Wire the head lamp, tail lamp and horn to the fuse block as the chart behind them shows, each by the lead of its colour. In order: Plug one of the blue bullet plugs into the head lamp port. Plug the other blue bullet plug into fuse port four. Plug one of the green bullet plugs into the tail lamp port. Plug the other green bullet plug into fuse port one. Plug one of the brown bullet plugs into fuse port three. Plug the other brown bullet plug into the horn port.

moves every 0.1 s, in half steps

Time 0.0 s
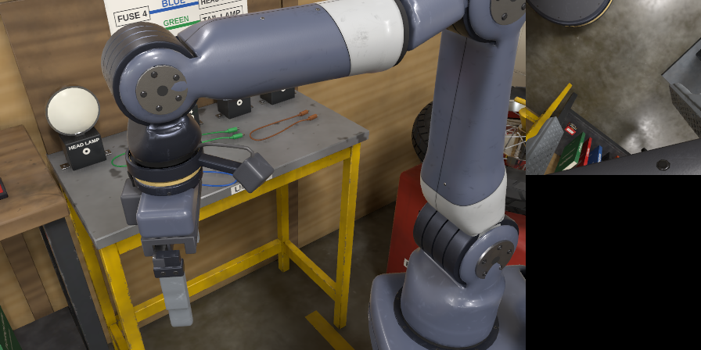C534 R473600348500600501504501400110e551535381

R502500501
B501500497
B503500491
B506499482
B509498472
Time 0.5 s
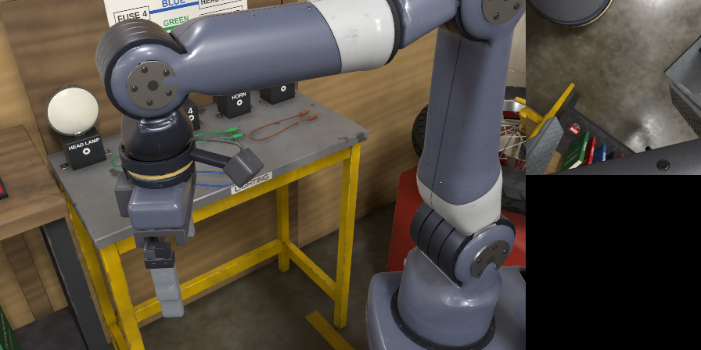C534 R470600352500600501500501400110e549535382

B512498462
B514498454
B517497446
R500498503 B519496439
B522496433
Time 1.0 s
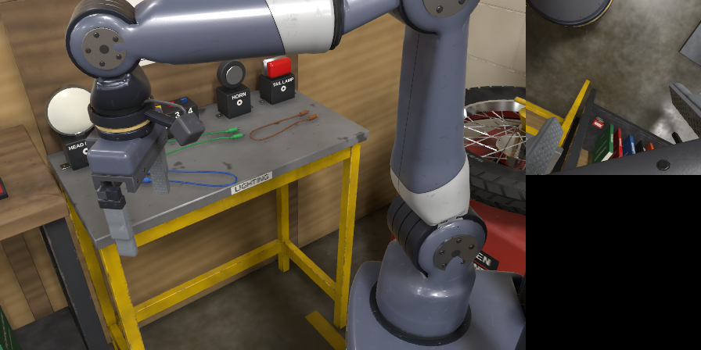C534 R456600376500600501481501402110e540535390

B523496429
B524495424
B525494420
B525495419
B526495417
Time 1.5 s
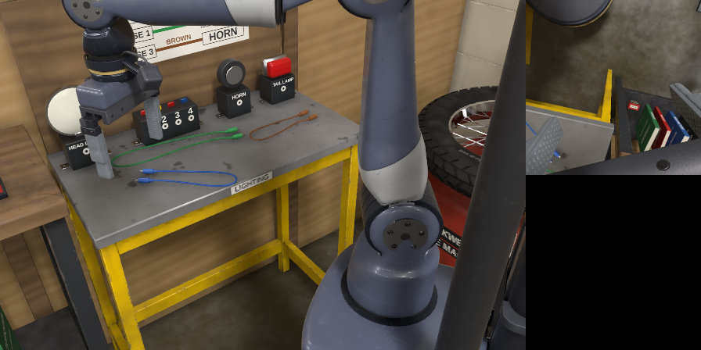C534 R445600416500600501453501412110e529535404

B525495419
B525495420
B524495424
B523495428
B522496432
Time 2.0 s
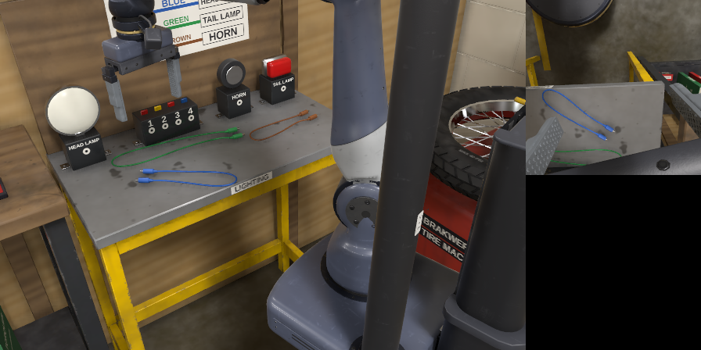C534 R445600457500600500430501429110e523535422

B520496437
B517497445
B515497451
B513498460
B510498469
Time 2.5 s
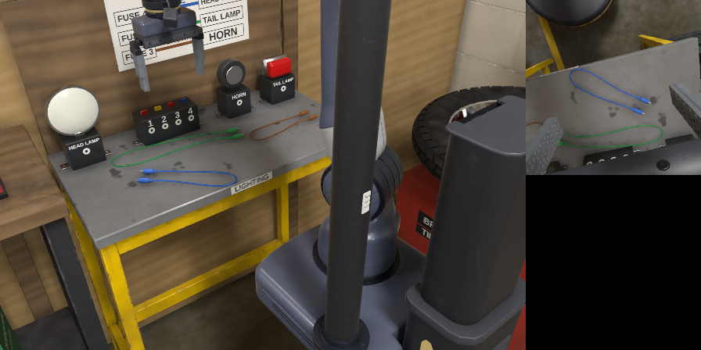C534 R452600483501600500418501443110e521535435

B507499479
B503500488
hold
hold
hold
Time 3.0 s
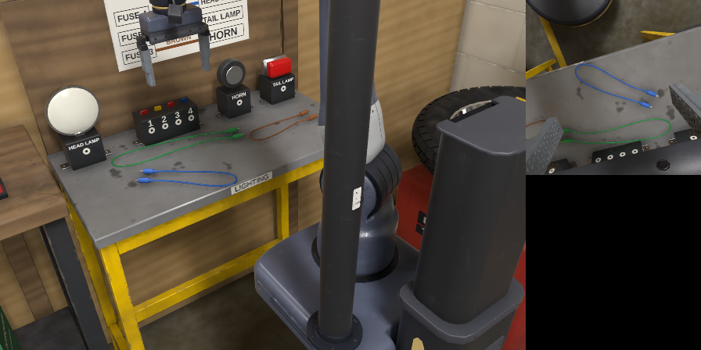C534 R453600486501600500416501445110e521535437

hold
R494516505503494502460
R486534512503486505460
R476550517505480506460
R470562522509474507460
R467572523511470509460
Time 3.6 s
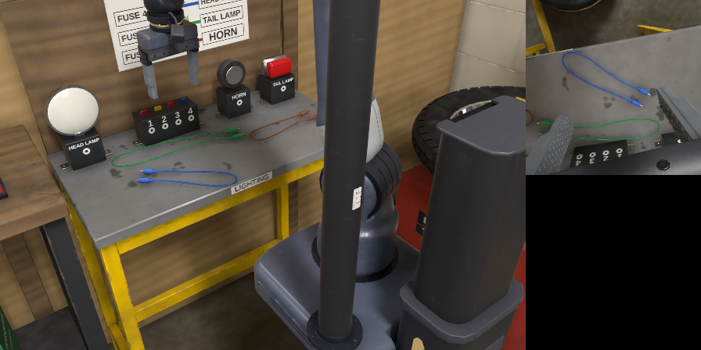C534 R448610490496600505425500434082e518535439

R466574524510470510460
R466574527509470512460
R466576527510470513468
R465576526510468513500
R463576524507468513500
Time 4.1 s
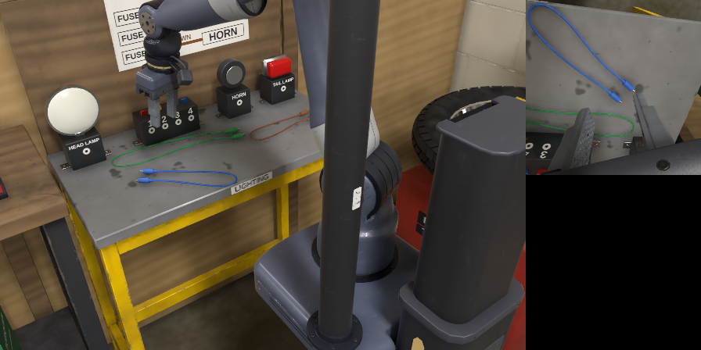C534 R438631497484598510447500415037e510539445

R466576524506470515500
R467576523506470515500
R466578521506468515500
R465578519505470514500
R469572514505472514500
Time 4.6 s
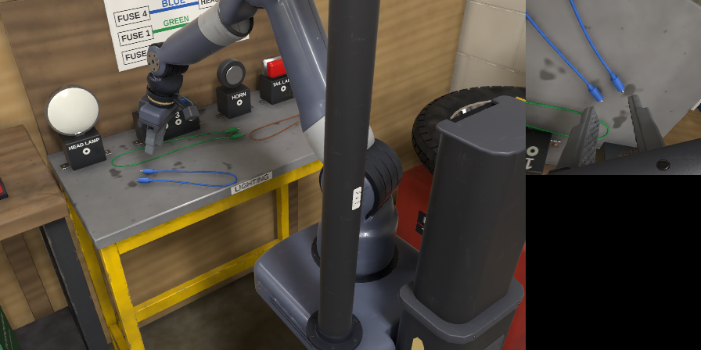C534 R428652502469595508474499403032e499546456

R473564509503474512500
R481550505503480510500
R486536502502486507500
R494516501
R500504500500498503500
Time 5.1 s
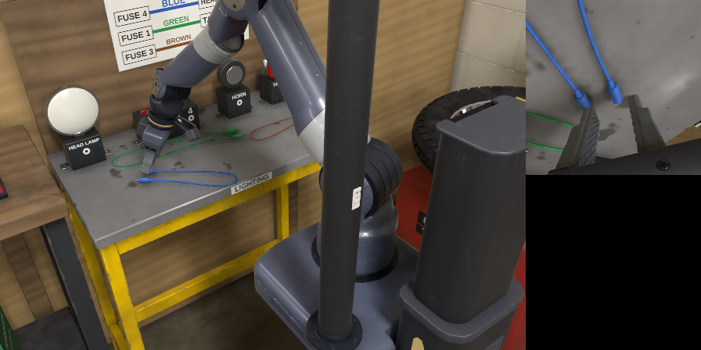C534 R423664504462592504490500401032e493552462

hold
hold
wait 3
R503496500
hold
hold
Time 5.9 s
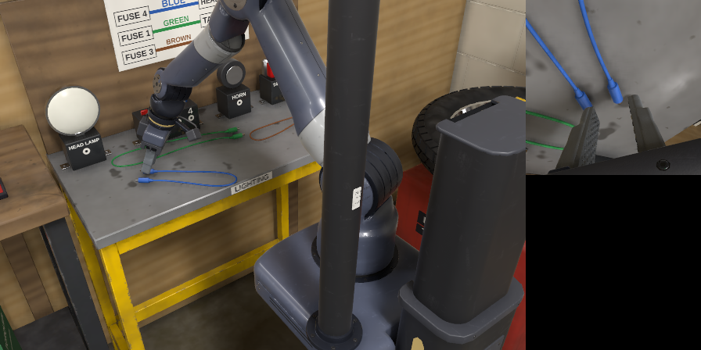C534 R423664504461592504490500400032e493552462

hold
R497514498
R491530498
R487536500
R487532500
R491526498500498500500
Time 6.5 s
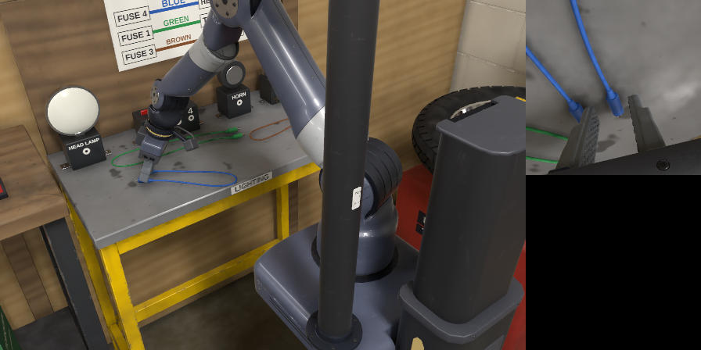C534 R420671504461592504490500400032e488556465

R494518498
R497508500
hold
hold
hold
R503498500500500500468
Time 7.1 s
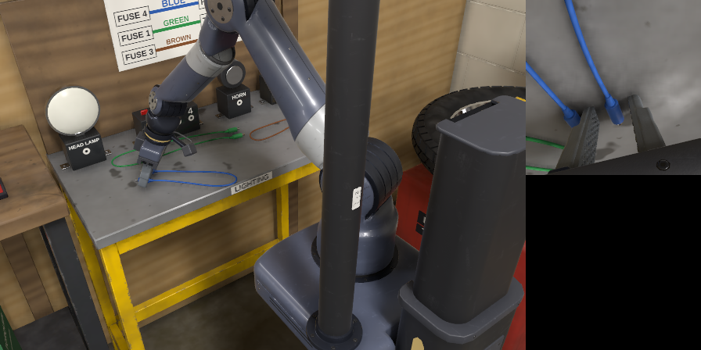C534 R419674504461592503491500400032e487558466

hold
hold
R501498498
hold
hold
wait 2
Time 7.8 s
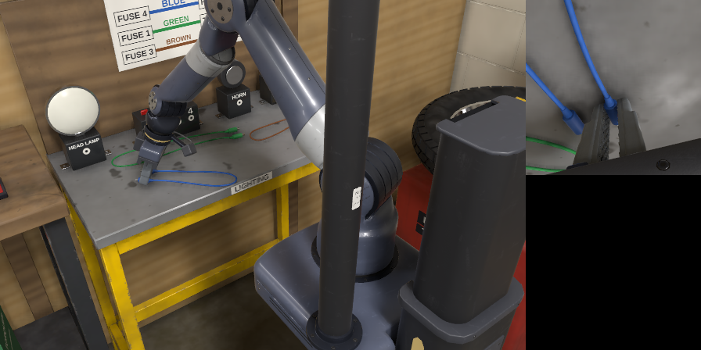C534 R419674504461592503491500400012e487558466

R503480500500504500500
R500462500500510500500
R489454501500520500500
R475456506500530500500
R459466506500534500500
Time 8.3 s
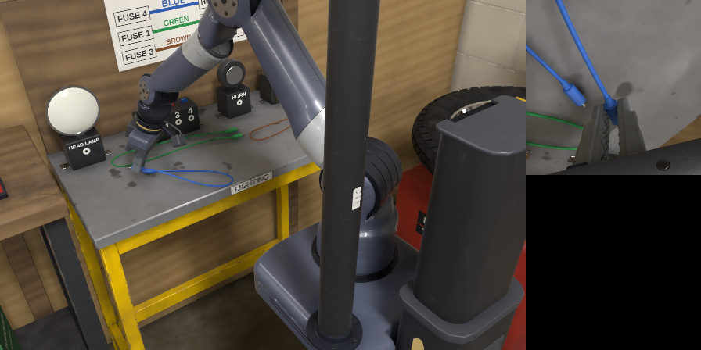C534 R415665504463592510474500404012e488554462

R448476508500536500500
R441488510502536501500
R440494512502538501500
R439498510499538502500
R441498510499538502500
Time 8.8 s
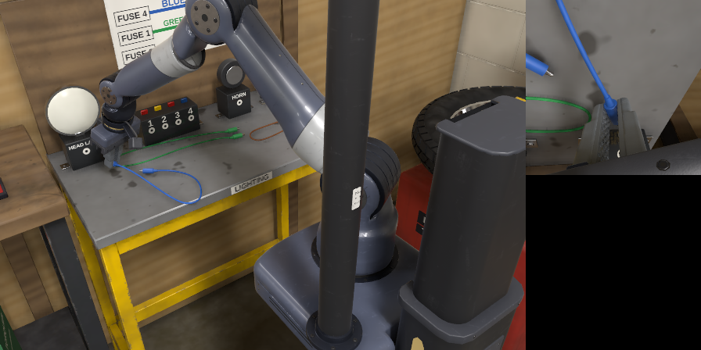C534 R399662507468592522442500418012e480560459

R442500513500538500500
R443500514502536501500
R448502515502534501500
R456502517500532500500
R469504517499524502500
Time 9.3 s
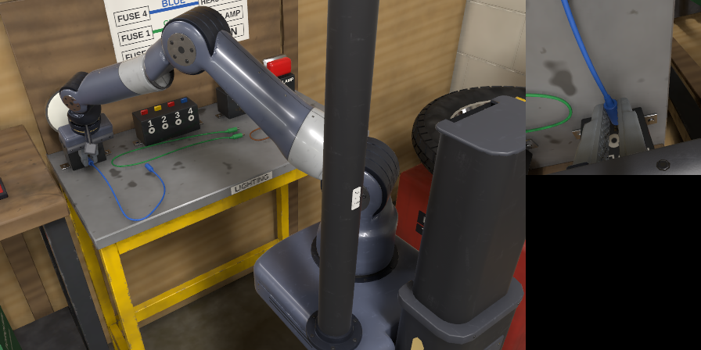C534 R384663512477592531420500440012e468572459

R481504515500516503500
R493500509502510501500
hold
hold
hold
R505498516
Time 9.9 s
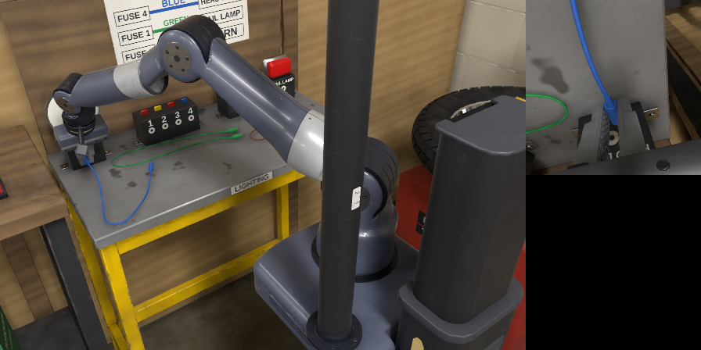C534 R383664513479592533416500445012e465576460

R508500529
R505500532
R500498523
R496498518
R495498516
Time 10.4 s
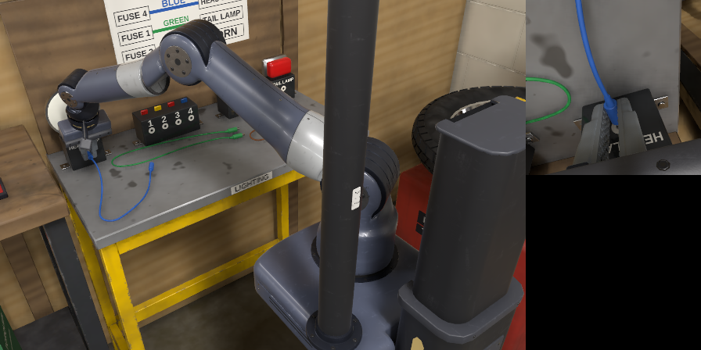C534 R383664520479592533416500445012e465580464

R493498515
R490498515
R488498519
R488498521
R490498515
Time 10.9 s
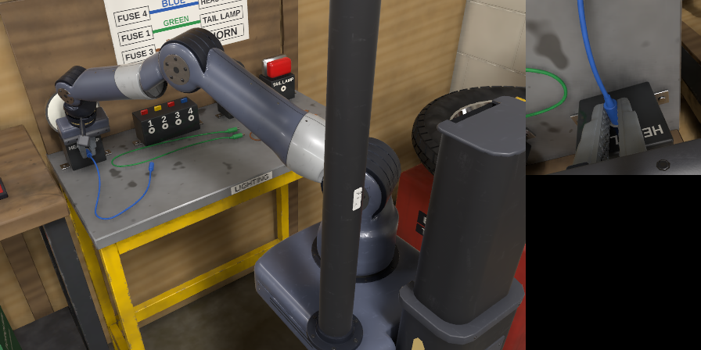C534 R381664522480593532416501446012e464584465

hold
hold
R495498509
R500498503
R503498500
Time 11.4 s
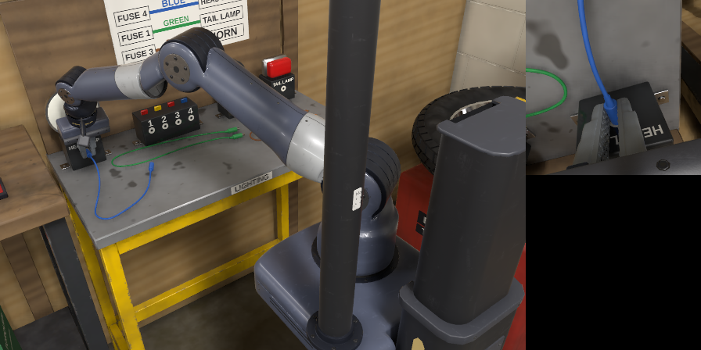C534 R381664522479592532416500445012e464583465

R504498498
R504498498
hold
hold
R504498498500500500520
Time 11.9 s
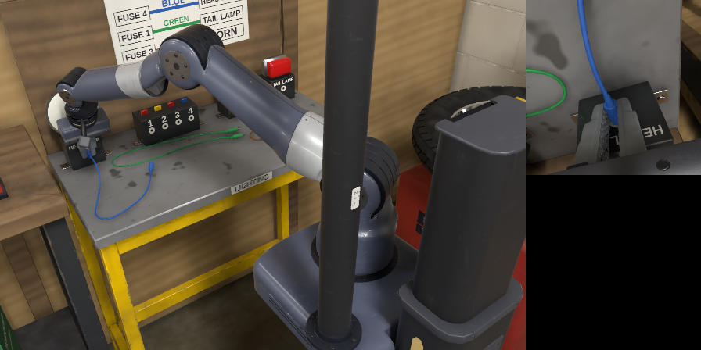C534 R381664522478592533416500445012e464582465

hold
hold
hold
hold
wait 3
R508480493
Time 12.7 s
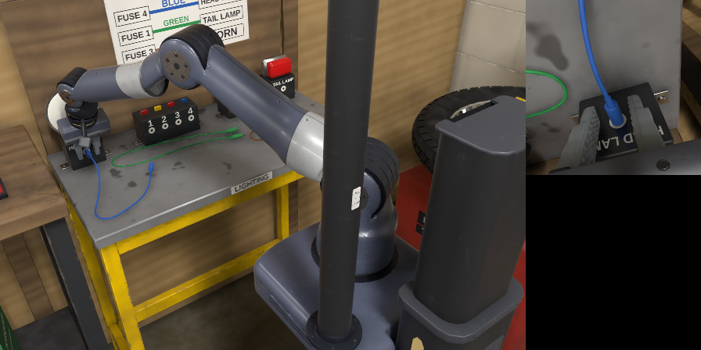C534 R382664522479592533416500445032e464582465

R517462485500502500500
R540454478498510499500
R564464476497522498500
R584478480494528498500
R595496483494532498500
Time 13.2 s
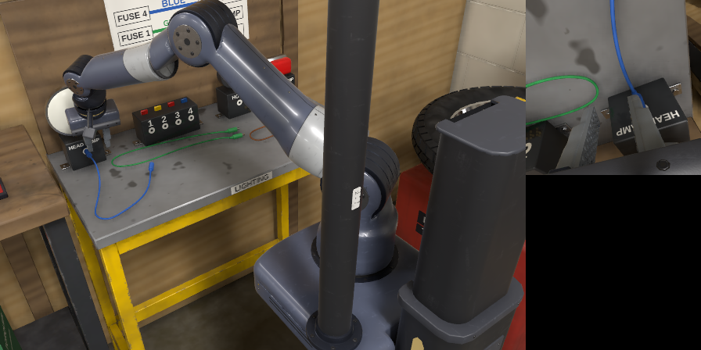C534 R394656517484593533410500457032e472568460

R601506485494532498500
R597514487494532498500
R590520492494530498500
R578526495494526498500
R550530501496520499500
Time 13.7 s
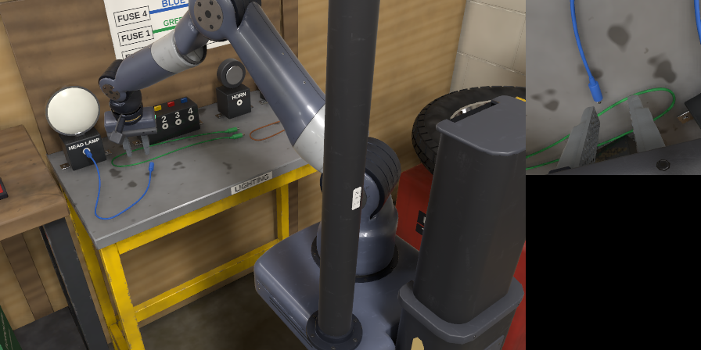C534 R418661514494595532401499484032e482558459

R523530506497514498500
R509520505498508499500
hold
R503498500
hold
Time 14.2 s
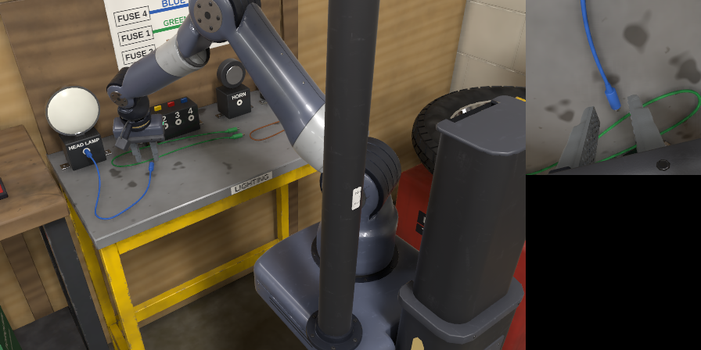C534 R421665515497595531400500491032e481559461

R502502501
R502512507
R505524514
R505528516500502500500
R503530515
